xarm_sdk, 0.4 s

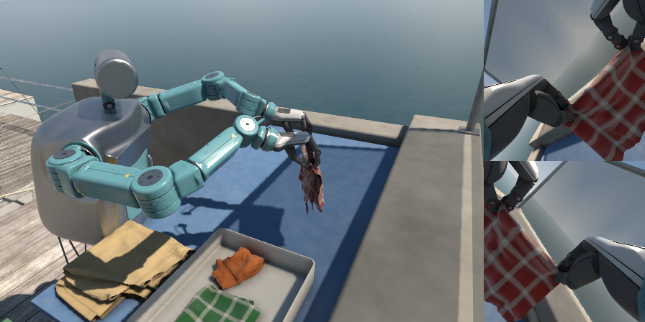R 728 -89 297, 53 4 -85, 82 21 53, 0, tips 14 34 125, 21 48 125, 5 50 126. L 716 84 297, 53 4 -85, -85 9 -52, 0, tips 15 -35 125, 22 -48 125, 5 -47 126. Base. Camera 663 -966 752, -13 88 -46, 99 14 -3
right.set_servo_cartesian([728.2, -89.3, 297.3, 148.1, 4.7, 101.6])
right.set_gripper_position(0)
right.move_thumb(14.0, 33.8, 124.6)
right.move_index(21.0, 47.7, 124.8)
right.move_middle(5.0, 49.7, 126.5)
left.set_servo_cartesian([716.1, 84.1, 296.7, -148.5, 4.6, -93.6])
left.set_gripper_position(0)
left.move_thumb(14.8, -34.5, 124.9)
left.move_index(21.5, -47.9, 124.9)
left.move_middle(4.6, -47.1, 125.5)
base.move(0.0, 0.0, 0.0)

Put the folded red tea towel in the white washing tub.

right.set_servo_cartesian([728.3, -89.7, 297.2, 148.1, 4.8, 101.6])
right.move_thumb(20.0, 72.3, 105.7)
right.move_index(18.2, 25.4, 112.8)
right.move_middle(5.0, 34.8, 117.8)
left.set_servo_cartesian([716.3, 84.5, 296.6, -148.5, 4.7, -93.6])
left.set_gripper_position(2)
left.move_thumb(19.4, -72.8, 106.4)
left.move_index(17.4, -23.7, 111.7)
left.move_middle(5.0, -35.4, 118.5)
base.move(-1.6, -2.7, -0.5)
